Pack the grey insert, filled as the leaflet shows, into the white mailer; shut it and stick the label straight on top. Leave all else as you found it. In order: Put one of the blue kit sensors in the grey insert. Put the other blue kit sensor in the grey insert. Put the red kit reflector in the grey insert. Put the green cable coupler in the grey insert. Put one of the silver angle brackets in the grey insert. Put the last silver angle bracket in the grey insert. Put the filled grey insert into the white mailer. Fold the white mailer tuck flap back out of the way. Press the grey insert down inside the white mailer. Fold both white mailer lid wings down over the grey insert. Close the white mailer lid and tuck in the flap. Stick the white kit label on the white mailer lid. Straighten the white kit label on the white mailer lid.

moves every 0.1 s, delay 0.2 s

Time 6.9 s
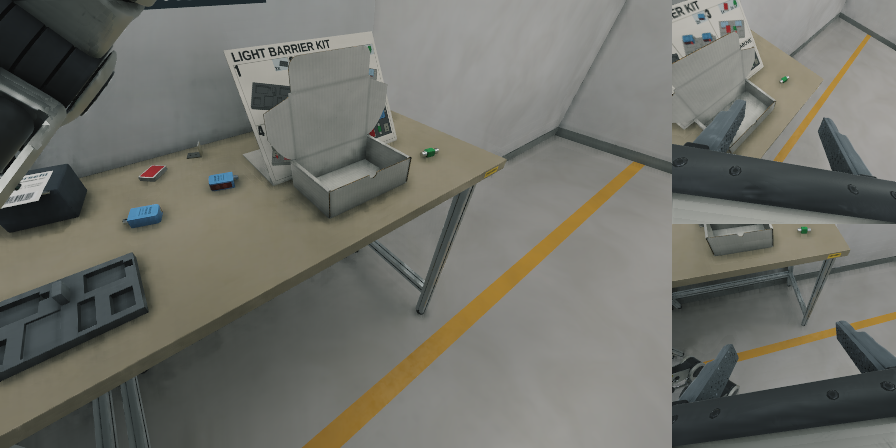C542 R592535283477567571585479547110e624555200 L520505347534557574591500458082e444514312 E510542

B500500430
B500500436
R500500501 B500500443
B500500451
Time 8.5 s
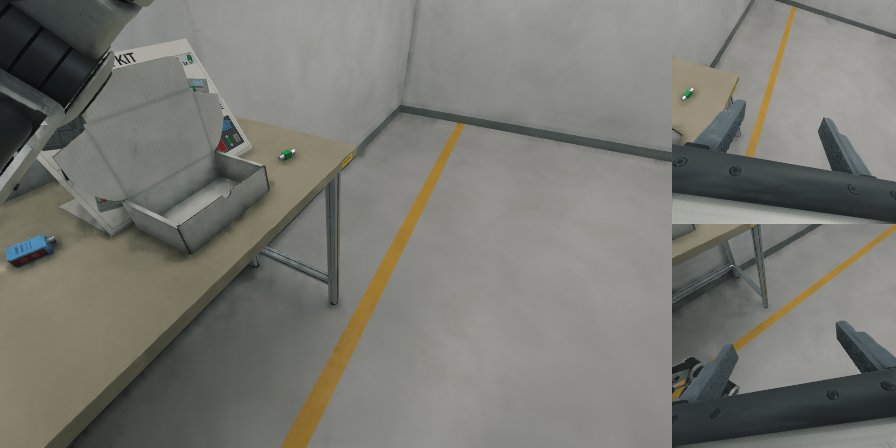C542 R592535283477567571585478547110e625555207 L519505347535557574591500458082e441514314 E510542

B565500499
B568500500
B568500500
B567500500
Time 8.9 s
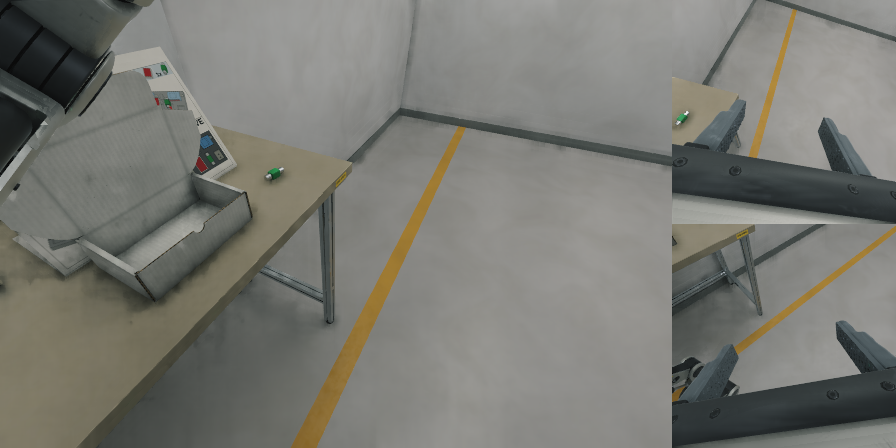C542 R592535283477567571585479547110e625555207 L519505347535557574591500458082e441514314 E510542

B564500499
B560500499
B554500500
B547500500
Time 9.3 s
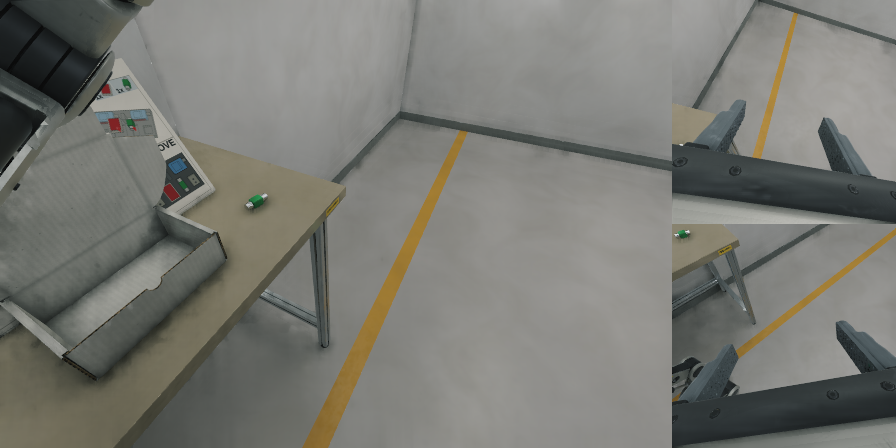C542 R592535283477567571585479548110e625555207 L519505347535557574591500458082e441514313 E510542

B538500500
B529500500
B519500500
B509500500
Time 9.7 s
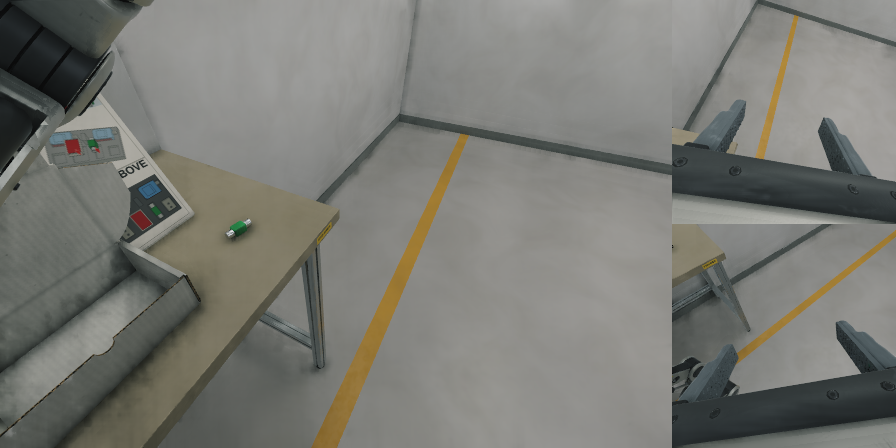C542 R592535283477567571585479548110e624554205 L519505347535557574591500458082e441514311 E510542

B501500503
B499500508
B500500515
B501500523
